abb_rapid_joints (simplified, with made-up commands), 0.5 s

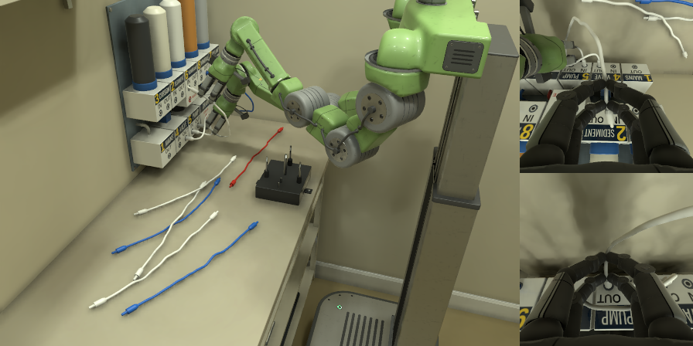R joints 4 13 43 56 152 99 56, 694 -230 898, 49 0 -87, 0 100 0, 0, tips 19 -7 148, 18 7 148, -18 8 148, -18 -8 148. L joints -34 32 59 32 123 120 77, 646 -98 1084, 50 0 -86, -1 100 0, 0, tips 19 6 147, 18 -8 148, -18 -6 147, -18 9 147. Torso joints 681. Base. Camera 58 1202 1691, 25 -81 -54, -95 -31 1
T_ROB_R: MoveAbsJ [3.6,12.9,42.8,55.7,151.6,98.7,56.1], v10, fine, tool0;
T_ROB_R: g_MoveTo 0.0;
T_ROB_R: Set_thumb [18.6,-6.7,147.8];
T_ROB_R: Set_index [18.4,6.7,147.6];
T_ROB_R: Set_middle [-18.4,7.9,147.9];
T_ROB_R: Set_ring [-18.4,-7.8,147.7];
T_ROB_L: MoveAbsJ [-33.6,32.0,59.3,32.0,122.7,120.2,77.3], v10, fine, tool0;
T_ROB_L: g_MoveTo 0.0;
T_ROB_L: Set_thumb [18.7,5.8,147.0];
T_ROB_L: Set_index [18.4,-8.5,147.8];
T_ROB_L: Set_middle [-18.4,-6.5,147.2];
T_ROB_L: Set_ring [-18.4,8.9,147.2];
Set_torso [680.6];
Set_base [0.0,0.0,0.0];

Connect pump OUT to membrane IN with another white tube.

T_ROB_R: MoveAbsJ [3.5,14.7,41.7,54.7,152.2,97.2,56.8], v20, fine, tool0;
T_ROB_R: Set_thumb [18.5,34.8,114.1];
T_ROB_R: Set_index [18.4,-45.3,96.6];
T_ROB_R: Set_middle [-18.4,-45.1,97.1];
T_ROB_R: Set_ring [-18.4,44.2,97.7];
T_ROB_L: MoveAbsJ [-33.4,32.7,58.4,31.7,123.2,119.7,77.6], v10, fine, tool0;
T_ROB_L: Set_thumb [18.7,-33.7,115.4];
T_ROB_L: Set_index [18.4,44.4,97.1];
T_ROB_L: Set_middle [-18.4,45.7,96.7];
T_ROB_L: Set_ring [-18.4,-43.8,98.0];
Set_base [0.3,0.1,0.0];
